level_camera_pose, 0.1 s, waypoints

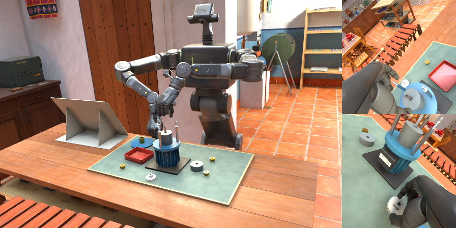R -100 617 1345, 11 99 -2, -17 0 -99, 22, tips 15 22 124, 15 72 125, 6 45 62, -10 42 56, -22 42 51. L -65 429 1179, -6 99 8, 77 -1 64, 47, tips 15 -4 124, 15 -88 126, 6 -44 74, -10 -40 66, -21 -39 60. Base. Camera 1519, -2 33 94, 100 7 0
R475654586511599498483500401022t500500500i500500500m500500500r500500500l500500500 L484607545494599508577499564047t500500500i500500500m500500500r500500500l500500500 B500500500

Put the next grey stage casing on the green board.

R475663586511599498483500401007t501510498i501490497m500500501r500499501l501500500 L484607545494599508577500564048r500500498 B500499500
